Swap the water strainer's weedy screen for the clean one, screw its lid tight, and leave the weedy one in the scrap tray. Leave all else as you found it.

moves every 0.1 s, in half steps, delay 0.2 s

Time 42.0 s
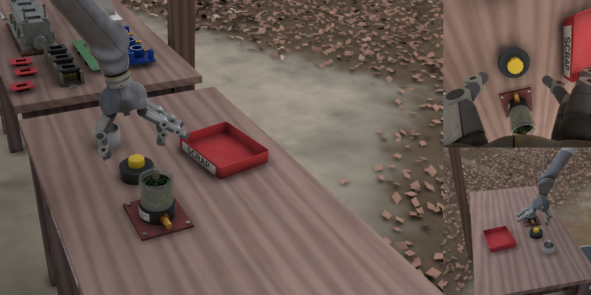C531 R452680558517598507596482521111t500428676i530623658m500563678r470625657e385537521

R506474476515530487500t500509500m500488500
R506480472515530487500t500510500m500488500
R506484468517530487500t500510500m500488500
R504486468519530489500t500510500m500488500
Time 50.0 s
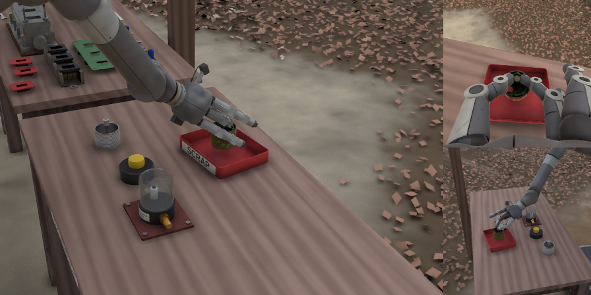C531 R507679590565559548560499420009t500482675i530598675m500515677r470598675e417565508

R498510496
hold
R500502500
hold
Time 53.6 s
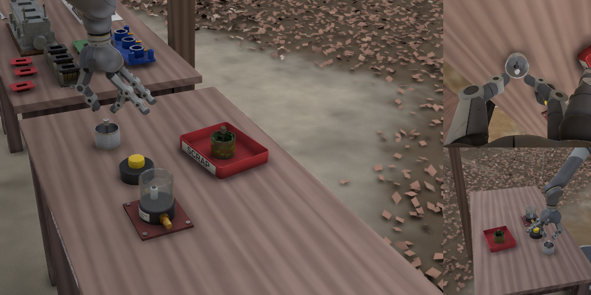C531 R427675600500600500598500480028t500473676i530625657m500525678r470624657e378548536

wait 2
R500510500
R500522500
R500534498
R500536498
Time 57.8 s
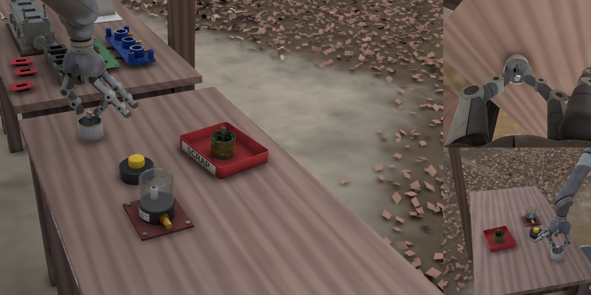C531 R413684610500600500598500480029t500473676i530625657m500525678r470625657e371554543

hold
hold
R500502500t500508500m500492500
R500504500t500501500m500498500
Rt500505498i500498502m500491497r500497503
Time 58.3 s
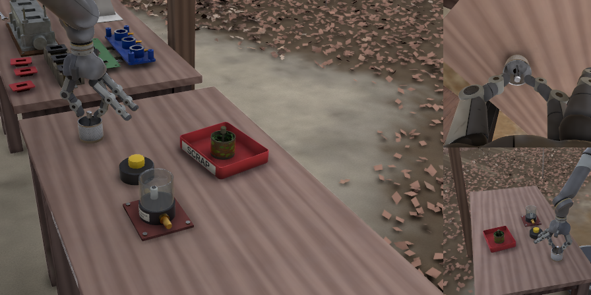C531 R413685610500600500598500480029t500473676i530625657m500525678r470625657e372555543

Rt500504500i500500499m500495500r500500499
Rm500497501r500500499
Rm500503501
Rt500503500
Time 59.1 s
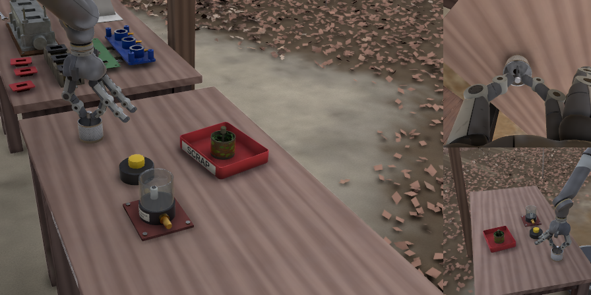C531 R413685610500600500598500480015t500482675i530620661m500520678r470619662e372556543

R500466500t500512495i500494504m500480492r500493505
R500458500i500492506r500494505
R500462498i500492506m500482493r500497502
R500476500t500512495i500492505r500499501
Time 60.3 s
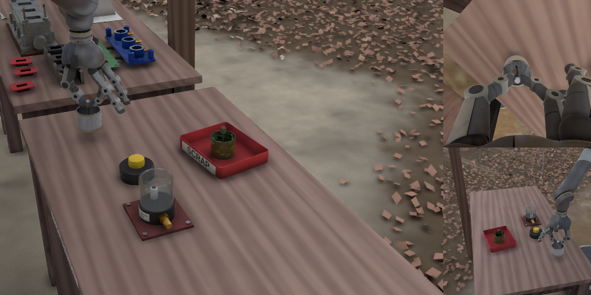C531 R414676609500600500598500479010t500483675i530601674m500516677r470607671e371550541

R543460431498534500500i500497501r500496502
R546460425498536500500
R548464423500536500500r500496502
R548466423500536502500
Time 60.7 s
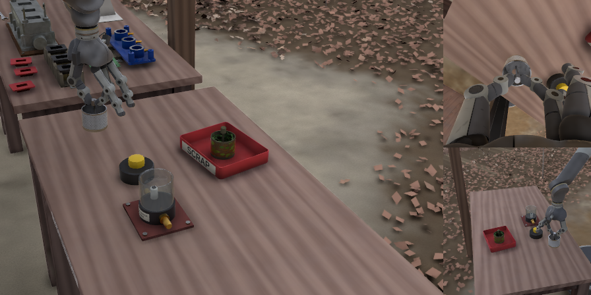C531 R421669597500600500591500459010t500483675i530596676m500516677r470602673e372542534

R548468423498536502500
R548472423498536500500r500497501
R548474423498536500500
R550476421498536500500
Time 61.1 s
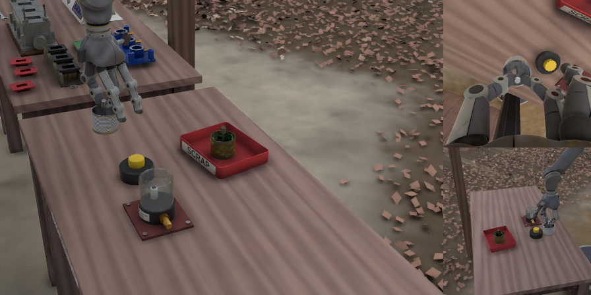C531 R432662580499600500576501435010t500483675i530594676m500516677r470598675e373534526

R550480421498536502500r500498500
R550482421498538502500
R548484419498536500500
R548486419498536500500
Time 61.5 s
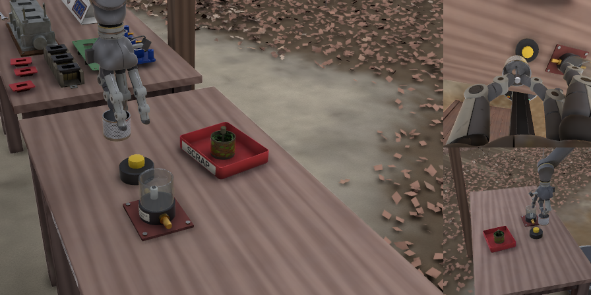C531 R443656563499600500554500416010t500483675i530594676m500516677r470595676e376530520

R550490419498536500500
R550494419498536500500
R550496419498536500500
R550496419498536500500
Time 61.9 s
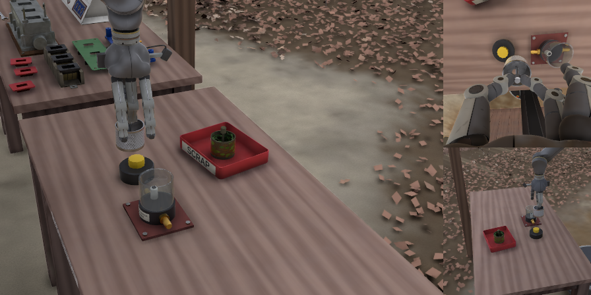C531 R453654545498600499528500404009t500483675i530594676m500516677r470594676e380528515

R550498423500534500500
R545502429500530500500
R532502446498524498500
R521500465498520498500
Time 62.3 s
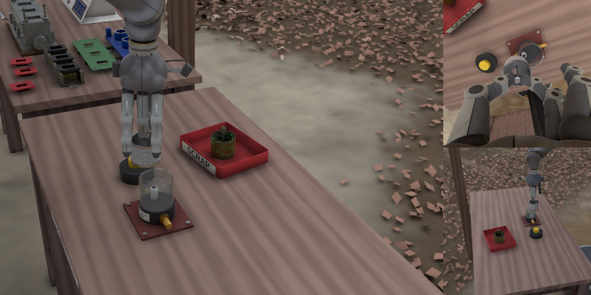C531 R465653527498600499501499400009t500483675i530594676m500516677r470594676e386529511

R509498485498530500500
R504498496498550500500
R500500502498574498500
R498500500498592498500
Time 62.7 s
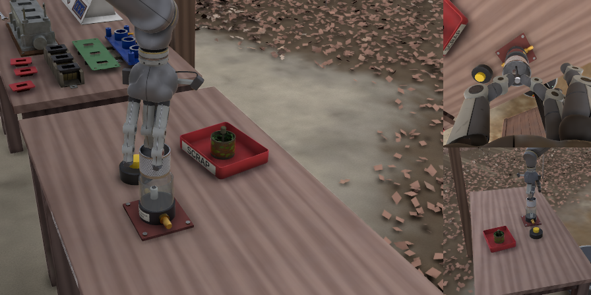C531 R470653518498600499480498402010t500483675i530594676m500516677r470594676e389531510

R498498500498582498500
R500500500498560500500
R500510500500532500500
R500520500
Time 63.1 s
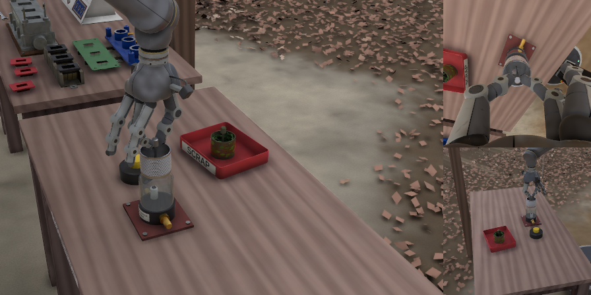C531 R470654518498600499427498431009t500483675i530594676m500516677r470594676e386534517

R500524500
R500522500
R498512500500500500500
hold
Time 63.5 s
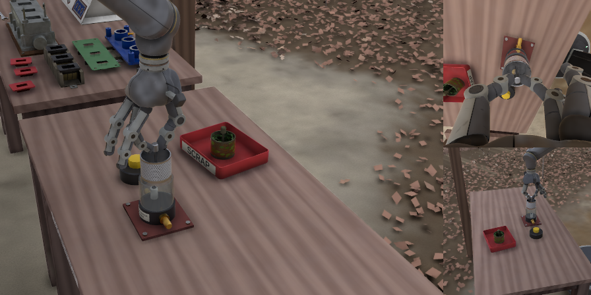C531 R470657518498600499418498443009t500483675i530594676m500516677r470594676e387537520

hold
hold
R502512500
R500524500
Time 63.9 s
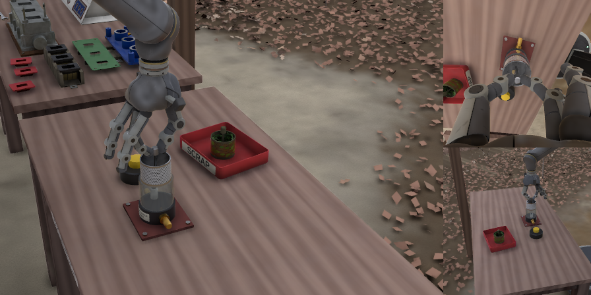C531 R470659518498600499418498443009t500483675i530594676m500516677r470594676e387537520

R500528500
R500528500
R500528498
R500528500
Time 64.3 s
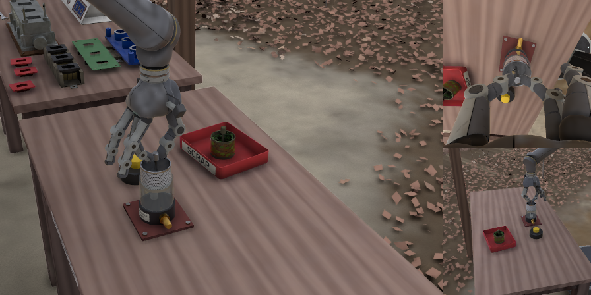C531 R470663518498600499418498443009t500483675i530594676m500516677r470594676e389540521

R500528500
R500528500
R500528500
R498524500
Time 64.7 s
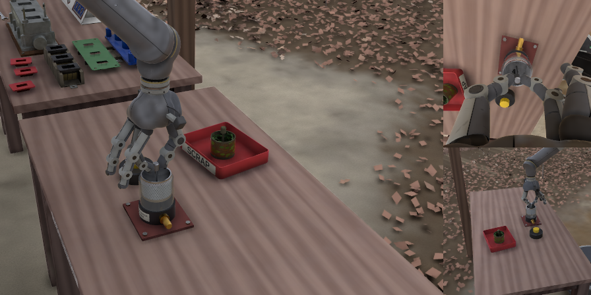C531 R470670518498600499418498443009t500483675i530594676m500516677r470594676e391543522

R498514500
hold
hold
Rt500509497m500486494
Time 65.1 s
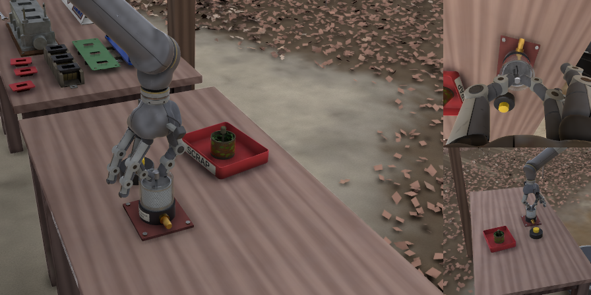C531 R470675518498600499418498442009t500483675i530594676m500516677r470594676e393546523

R500500500t500503499m500495498
Rt500499500m500501500
Rt500498500m500502500
Rt500497500m500503500
R500496498t500496500m500504500
R500482498t500493500i500514493m500506500r500513493
R500468500t500494501i500517491m500505501r500522488
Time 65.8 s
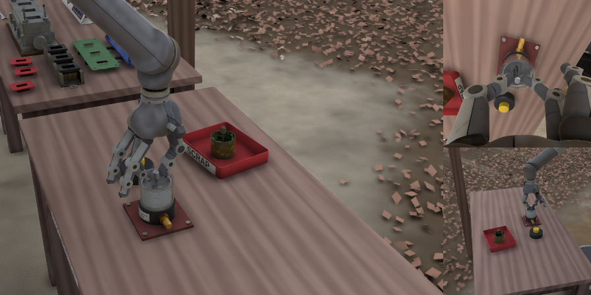C531 R470675518498600499418498443014t500481675i530594676m500518677r470594676e393546523

R498462500i500517490
R500466500500496500500t500497501i500516489r500513492
R500480500500476500500i500513490m500501500r500511492
R500494500500452500500i500510492r500509493
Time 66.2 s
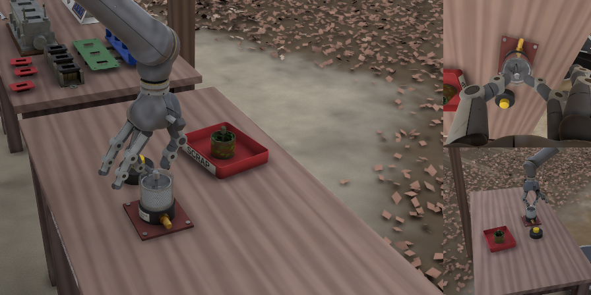C531 R470669518498600499418498443026t500475675i530610668m500524678r470613666e391542522

R502500500502424502500e517480463
R500500500502404502500
R502498498502396500500
R498500500502394502500
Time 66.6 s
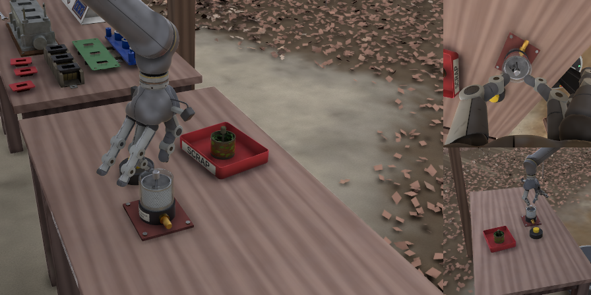C531 R470667518498600499444498417028t500473676i530623658m500525678r470624658e392539517

R500500502502396502500
R500500500504396502500
R500498498504394502500
R500498498502394500500
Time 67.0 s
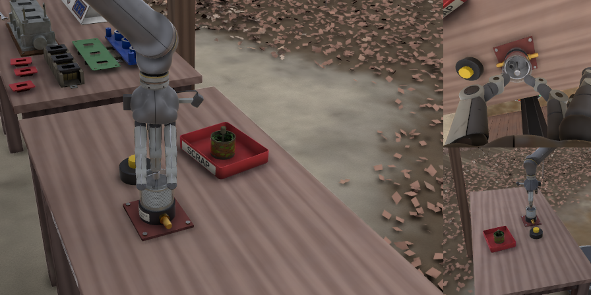C531 R470667518498600498522499402028t500473676i530624657m500525678r470624657e395535508

R500500500502396500500
R500500502502396502500
R500500500502396502500
R500500498502396502500
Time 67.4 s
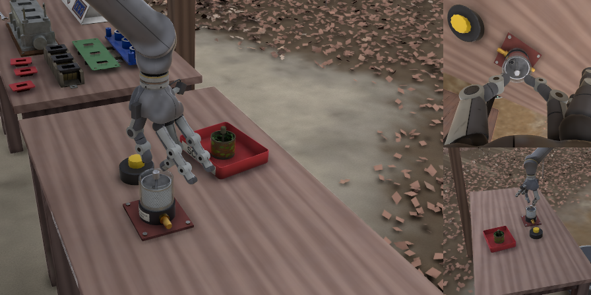C531 R470666518499600499586501450028t500473676i530624657m500525678r470624657e399532499

R498500500502394502500
R500500500502394502500
R500500500504396502500
R500500500504398502500
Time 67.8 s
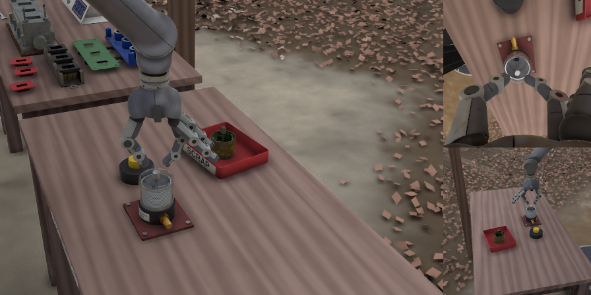C531 R470666518498600498596502529028t500473676i530624657m500525678r470624657e402532492

R500500498502408500500
R498500502502422500500
R493500512500450500500
R490500525500474500500
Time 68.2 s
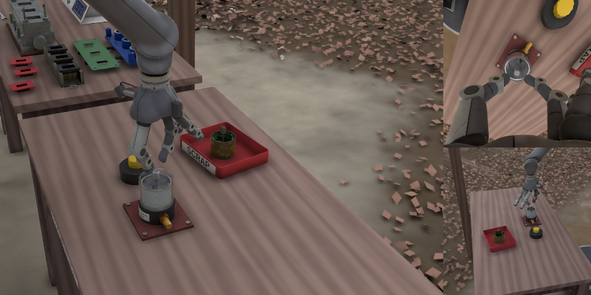C531 R470666518498600499548502588028t500473676i530624657m500525678r470624657e405532484

R483500545500476500500
R476500558500470500500
R471500564502466500500
R471500566502464500500
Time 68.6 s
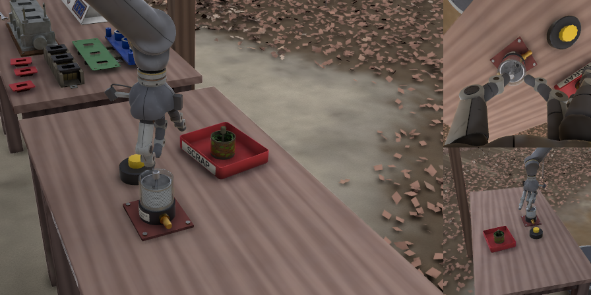C531 R468666524498600499519501598028t500473676i530624657m500525678r470624657e406533484

R471500568500464500500
R471500568500464500500
R471502568502464500500
R473502564502464500500
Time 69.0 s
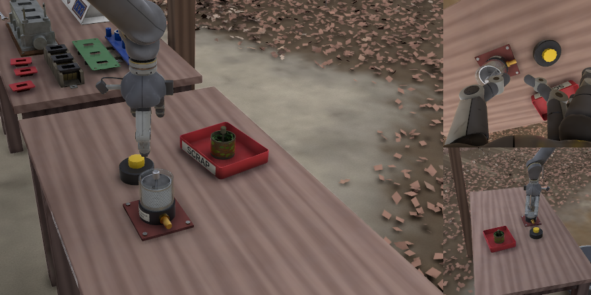C531 R461666539499600499491501600028t500473676i530624657m500525678r470624657e405534490

R476508556502464498500
R478518551502464498500
R481528541500464500500
R486536533500464500500
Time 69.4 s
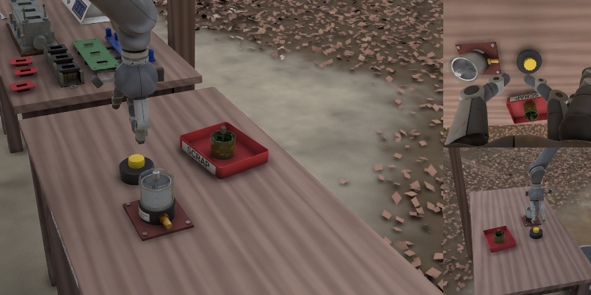C531 R455667553499600500464500593028t500473676i530624657m500525678r470624657e405536495

R490546523502464500500
R495550514502468500500
R498544506502476498500
R498532502500482498500
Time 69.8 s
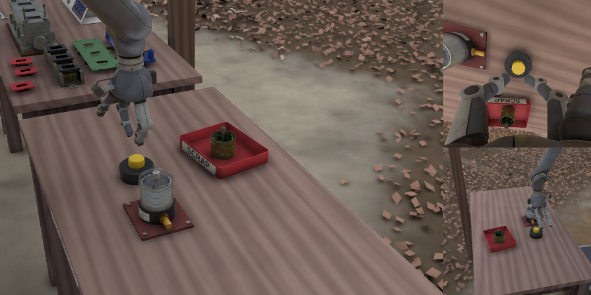C531 R452675561499600499439500579028t500473676i530624657m500525678r470624657e408543500

R500514500
hold
hold
hold
